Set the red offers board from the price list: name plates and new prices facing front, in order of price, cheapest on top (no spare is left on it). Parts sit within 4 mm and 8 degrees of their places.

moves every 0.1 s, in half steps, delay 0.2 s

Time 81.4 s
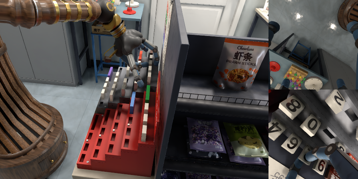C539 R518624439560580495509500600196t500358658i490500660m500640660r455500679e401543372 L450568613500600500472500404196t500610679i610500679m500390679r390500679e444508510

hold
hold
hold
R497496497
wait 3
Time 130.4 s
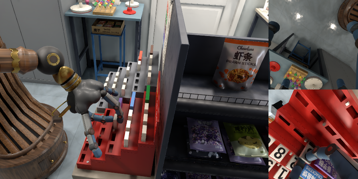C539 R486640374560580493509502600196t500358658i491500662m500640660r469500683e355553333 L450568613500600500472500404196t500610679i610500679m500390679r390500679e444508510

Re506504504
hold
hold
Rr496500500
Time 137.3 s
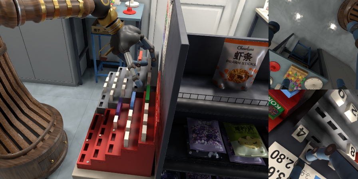C539 R514611427561579494509500600196t500358658i489500661m500640660r468500684e394538361 L450568613500600500472500404196t500610679i610500679m500390679r390500679e445508510

R454512408
R454522404e438510442
R455524406e438508446
R454522410e437510451
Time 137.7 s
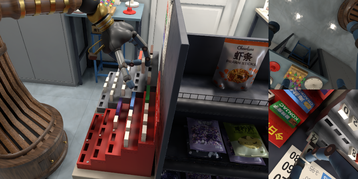C539 R506609411561579494509500600196t500358658i489500660m500640660r468500684e381538348 L450568613500600500472500404196t500610679i610500679m500390679r390500679e445508510

R454524410e439510456
R454524410e436510458
R454524410501500502500e438512463
R456524409e439510467
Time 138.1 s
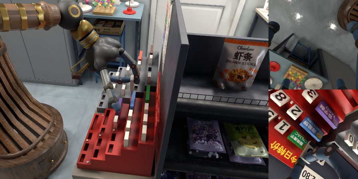C539 R497615391561579494509500600196t500358658i489500660m500640660r468500684e366539337 L450568613500600500472500404196t500610679i610500679m500390679r390500679e445508510

R456522409e437504468
R457524411e441506473
R467536427e458516483
R480548446e476526494
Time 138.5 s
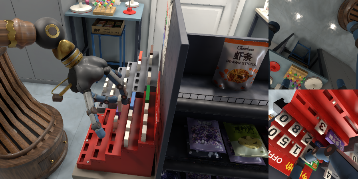C539 R487620371560580495509500600196t500358658i489500660m500640660r468500684e351541329 L450568613500600500472500404196t500610679i610500679m500390679r390500679e445508510

R494554472e497534503
R505550492e512534510
R505538502e517526511
R501524504
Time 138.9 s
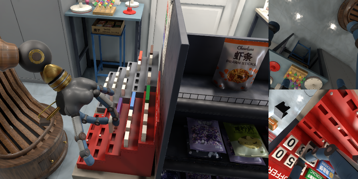C539 R484631361560580495509500600196t500358658i489500660m500640660r468500684e348547329 L450568613500600500472500404196t500610679i610500679m500390679r390500679e445508510

R497510503
hold
R498498501
hold
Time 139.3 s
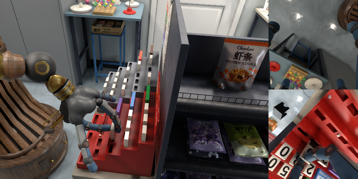C539 R485636361560580495509500600196t500358658i489500660m500640660r468500684e349549329 L450568613500600500472500404196t500610679i610500679m500390679r390500679e445508510

hold
R499498503497500503500
R499500504496500506500
R499504504497500503500
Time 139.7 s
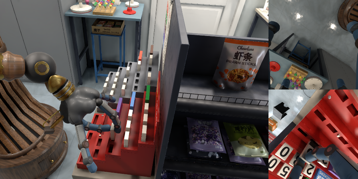C539 R485636361560580494509500600196t500358658i489500660m500640660r468500684e350549330 L450568613500600500472500404196t500610679i610500679m500390679r390500679e445508510

R499508503
R498510501
R498512501
R498514501i504500502
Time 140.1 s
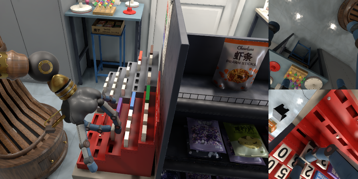C539 R485638361558581493509502600196t500358658i488500659m500640660r468500685e351549330 L450568613500600500472500404196t500610679i610500679m500390679r390500679e445508510

R499512503i505500503
R499506503i505500503
Ri504500503r504500499
Rr504500499
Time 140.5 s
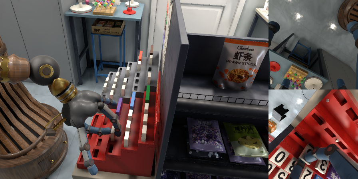C539 R485641361558581493509502600196t500358658i491500660m500640660r469500684e351551331 L450568613500600500472500404196t500610679i610500679m500390679r390500679e445508510

Ri499500501r505500499
hold
hold
R499500503i496500497
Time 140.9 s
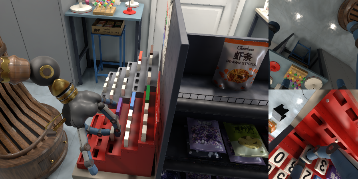C539 R485641361558581493509502600196t500358658i493500663m500640660r471500684e351551331 L450568613500600500472500404196t500610679i610500679m500390679r390500679e445508510

R499500504i495500495
Ri494500494
Ri494500494
Ri494501494
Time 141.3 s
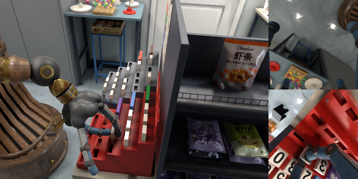C539 R485641361558581493509502600196t500358658i491500661m500640660r470500685e351551331 L450568613500600500472500404196t500610679i610500679m500390679r390500679e445508510

hold
Rr496500500
Ri497501498
Ri499500501r496500500
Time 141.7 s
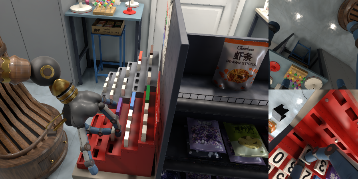C539 R485641361558581493509502600196t500358658i488500659m500640660r469500685e351551331 L450568613500600500472500404196t500610679i610500679m500390679r390500679e445508510

Ri503500504r496500500
Ri505499505r496500500
Ri503499502r496500500
Rr496500499
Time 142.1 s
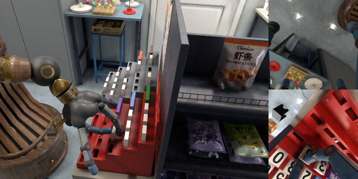C539 R485641361558581493509502600196t500358658i488501660m500640660r464500685e351551331 L450568613500600500472500404196t500610679i610500679m500390679r390500679e445508510

Ri500500499r496500499
Rr496500499
Rr496500499
Rr496500499
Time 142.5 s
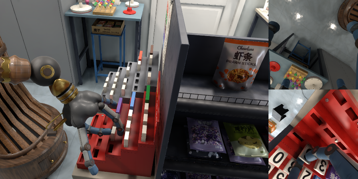C539 R485641361558581493509502600196t500358658i490500660m500640660r459500684e351551331 L450568613500600500472500404196t500610679i610500679m500390679r390500679e445508510

Rr496500499
Rr496500499
R496492501r496500499
R492482503r496500499
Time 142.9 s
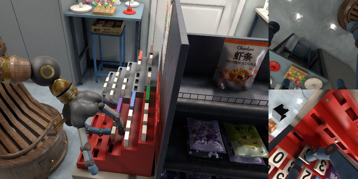C539 R485641361558581493509502600196t500358658i490500660m500640660r455500683e351551331 L450568613500600500472500404196t500610679i610500679m500390679r390500679e445508510

R491468503r498500499
R491452503r501500499
R494444517r502500498
R497448544r502500498e516474503
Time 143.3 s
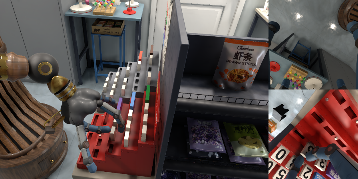C539 R484638362558581493509502600196t500358658i490500660m500640660r451500681e350549330 L450568613500600500472500404196t500610679i610500679m500390679r390500679e445508510

R501464572r502500498e529486511
R506482592501500497500e541504519
R509498601r501500500
R508502604
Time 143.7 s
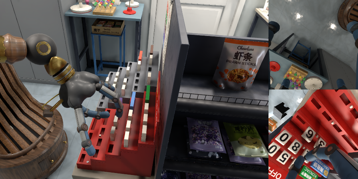C539 R484627373558581493509502600196t500358658i490500660m500640660r455500679e354545331 L450568613500600500472500404196t500610679i610500679m500390679r390500679e445508510

R507500602
R507500602501500497500e559520538
R507500602
R505500602
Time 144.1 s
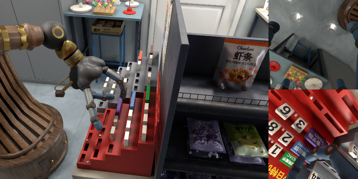C539 R486627395559580493509501600196t500358658i490500660m500640660r455500679e365549338 L450568613500600500472500404196t500610679i610500679m500390679r390500679e445508510

R508512591502500499500
R510534569
R509550542e526534531
R505552515e514528520
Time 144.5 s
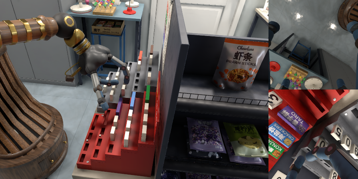C539 R488630415560580494509500600196t500358658i490500660m500640660r455500679e376555347 L450568613500600500472500404196t500610679i610500679m500390679r390500679e445508510

R503542503
R502530499
R503516497
hold
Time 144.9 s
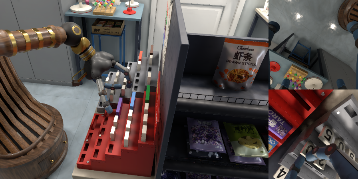C539 R490640419560580494509500600196t500358658i490500660m500640660r455500679e377560350 L450568613500600500472500404196t500610679i610500679m500390679r390500679e445508510

hold
hold
hold
hold
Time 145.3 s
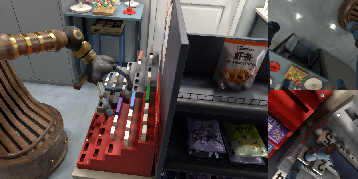C539 R491642419560580494509500600196t500358658i490500660m500640660r455500679e377561350 L450568613500600500472500404196t500610679i610500679m500390679r390500679e445508510

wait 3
Rr504500501
hold
Rr504500501
Rr504500501
Rr504500501
Rr504500501
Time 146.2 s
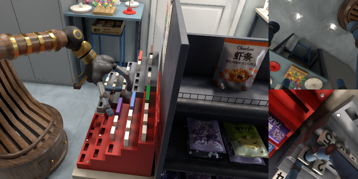C539 R491642419560580494509500600196t500358658i490500660m500640660r459500680e377561350 L450568613500600500472500404196t500610679i610500679m500390679r390500679e445508510

Rr504500501
Rr504500500
Rr504500500
Rr504500500
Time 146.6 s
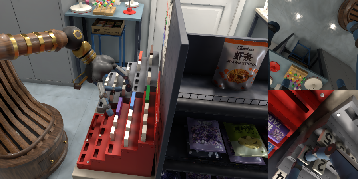C539 R491642419560580494509500600196t500358658i490500660m500640660r464500682e377561350 L450568613500600500472500404196t500610679i610500679m500390679r390500679e445508510

Rr504500500
Rr504500500
R497496499r504500500
R497488499
R498478501i499500500r504499500
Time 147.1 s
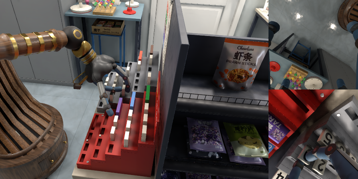C539 R491642419560580494509500600196t500358658i490500660m500640660r467500682e377561350 L450568613500600500472500404196t500610679i610500679m500390679r390500679e445508510

R496462501r504499500
R493448498i497501499
R488434491i497501498r504500500e496460484
R485426482e490454478
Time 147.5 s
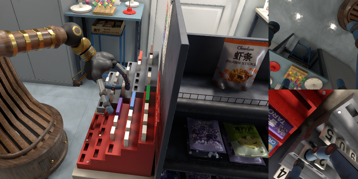C539 R491636419560580494509500600196t500358658i491500662m500640660r468500684e377557348 L450568613500600500472500404196t500610679i610500679m500390679r390500679e445508510

R483446449e468462465
R485474412e451476458
R489490393e441480455
R488498392e443484461
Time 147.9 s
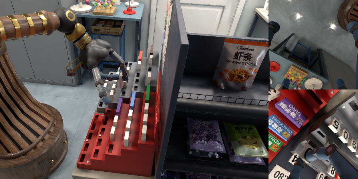C539 R488623411560580494509500600196t500358658i490501661m500640660r469500685e370549341 L450568613500600500472500404196t500610679i610500679m500390679r390500679e445508510

R488498392e442486464
R489498393e446486469
R487498394e450488474
R487498394e453488477
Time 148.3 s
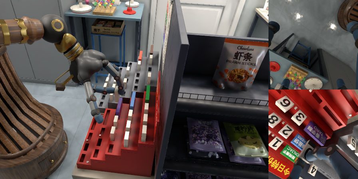C539 R486623390560580495509500600196t500358658i490501661m500640660r469500685e360546334 L450568613500600500472500404196t500610679i610500679m500390679r390500679e445508510

R489498393e456486480
R490500397e467486484
R492514409e475496490
R497530429e486512497
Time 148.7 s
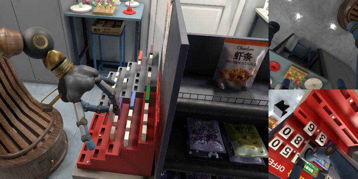C539 R483623363560580495509500600196t500358658i490501661m500640660r469500685e346541327 L450568613500600500472500404196t500610679i610500679m500390679r390500679e445508510

R505542460e504526505
R509550488e517534511
R505540502e517530511
R501526502e509522507
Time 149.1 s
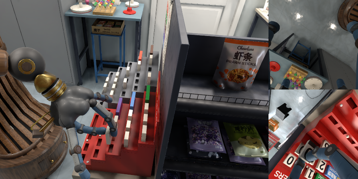C539 R484631350560580495509499600196t500358658i490501661m500640660r469500685e345546327 L450568613500600500472500404196t500610679i610500679m500390679r390500679e445508510

R497512503e508514505
R497502503e508506504
Re508502504
hold
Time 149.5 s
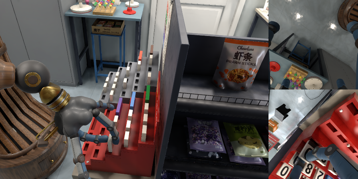C539 R484636350560580495509500600196t500358658i490501661m500640660r469500685e345548328 L450568613500600500472500404196t500610679i610500679m500390679r390500679e445508510

hold
R499498504499500503500
R498498507500500506500
R498498505
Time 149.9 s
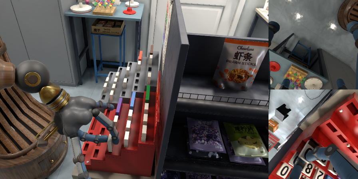C539 R484636350560580494509500600196t500358658i490501661m500640660r469500685e346548328 L450568613500600500472500404196t500610679i610500679m500390679r390500679e445508510

R499500503
R499504503
R499508503
R498510501
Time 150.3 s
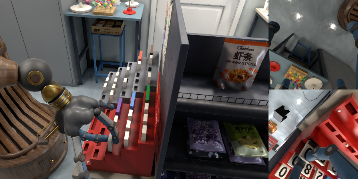C539 R484637351558582495509500600196t500358658i490501661m500640660r469500685e347547329 L450568613500600500472500404196t500610679i610500679m500390679r390500679e445508510

R498512501
R499514503i503499501
R499512503i505498503
R499508503
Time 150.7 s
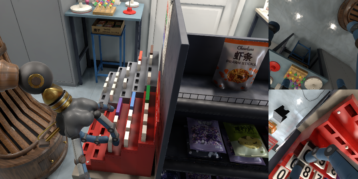C539 R484639351558581495509500600196t500358658i487501659m500640660r468500685e347549329 L450568613500600500472500404196t500610679i610500679m500390679r390500679e445508510

Ri505498504
Ri502499503r504500499
Ri499501501r505500499
hold
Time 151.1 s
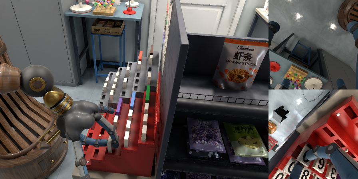C539 R485641351558582495509500600196t500358658i493498662m500640660r470500684e347550329 L450568613500600500472500404196t500610679i610500679m500390679r390500679e445508510

hold
Ri494502494
R497498503i493503494
Ri493503493
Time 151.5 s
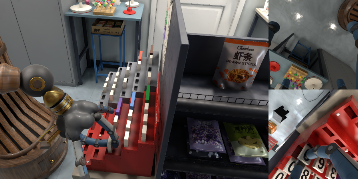C539 R484641351558582495509500600196t500358658i493499664m500640660r471500685e347550329 L450568613500600500472500404196t500610679i610500679m500390679r390500679e445508510

R499498503i493502493
Ri494501494
Ri495499495
Ri496497497r496500500
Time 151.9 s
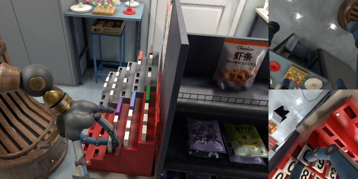C539 R484641351558582495509500600196t500358658i489502659m500640660r470500685e347550329 L450568613500600500472500404196t500610679i610500679m500390679r390500679e445508510

Ri498496499
Ri500495501r496501500
Ri503497504r496501500
Ri504500504r496500500
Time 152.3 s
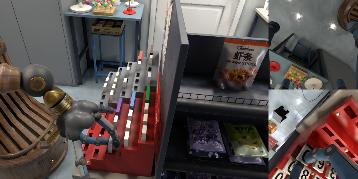C539 R484641351558582495509500600196t500358658i487499657m500640660r466500685e347550329 L450568613500600500472500404196t500610679i610500679m500390679r390500679e445508510

Ri503503502r496500500
Ri501503500r496500500
Rr496500499
Rr496500500
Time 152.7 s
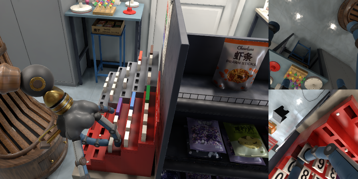C539 R485641351558582495509500600196t500358658i490499661m500640660r462500685e347550329 L450568613500600500472500404196t500610679i610500679m500390679r390500679e445508510

Rr496500499
Rr496500499
Rr496500499
Rr496500499
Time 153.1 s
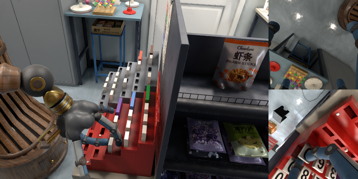C539 R484641351558582495509500600196t500358658i490500661m500640660r457500684e347550329 L450568613500600500472500404196t500610679i610500679m500390679r390500679e445508510

R498496501499500498500r496500499
R497494499500500494500r496499499
R497494499500500494500r496499499
Rr496499499
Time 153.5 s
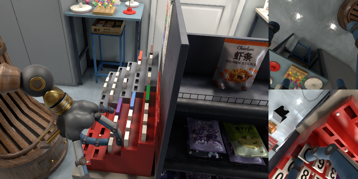C539 R484641351558581494509500600196t500358658i490500660m500640660r454500682e346551329 L450568613500600500472500404196t500610679i610500679m500390679r390500679e445508510

Rr496500499
Rr496500499
Rr498500499
Rr502501498
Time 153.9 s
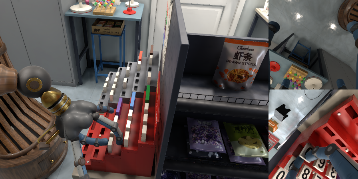C539 R484640351560580495509500600196t500358658i490500660m500640660r451500680e345552329 L450568613500600500472500404196t500610679i610500679m500390679r390500679e445508510

Rr505501498
Rr505501499
Rr503500500
hold
Rr500499500
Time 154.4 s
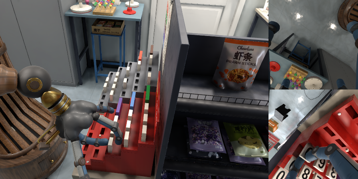C539 R484640351560580495509500600196t500358658i490500660m500640660r455501679e345552329 L450568613500600500472500404196t500610679i610500679m500390679r390500679e445508510

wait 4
R494486502
R491472503
R491456503e500468494
R491444510
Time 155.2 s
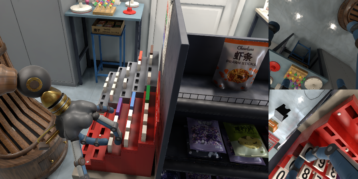C539 R484639351560580495509500600196t500358658i490500660m500640660r456500679e345551328 L450568613500600500472500404196t500610679i610500679m500390679r390500679e445508510

R499444537
R506454568
R514470591
R518486602e555504523
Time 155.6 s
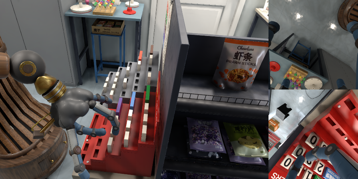C539 R483629353560580494509500600196t500358658i490500660m500640660r456500679e344544327 L450568613500600500472500404196t500610679i610500679m500390679r390500679e445508510

R520492608
R520490608
R518490608
R518492606e568508539
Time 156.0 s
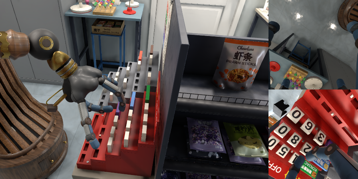C539 R487625375560580494509500600196t500358658i490500660m500640660r456500679e354545331 L450568613500600500472500404196t500610679i610500679m500390679r390500679e444508510

R518494606
R519492606
R518492606
R519490606e569506556
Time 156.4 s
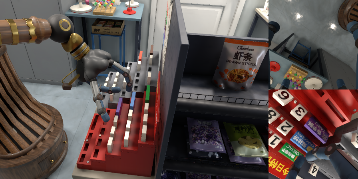C539 R492623401560580494509500600196t500358658i490500660m500640660r456500679e371548341 L450568613500600500472500404196t500610679i610500679m500390679r390500679e445508510

R518492606e568502558
R518490606e568504565
R519492604e565508568
R519492604e562506571
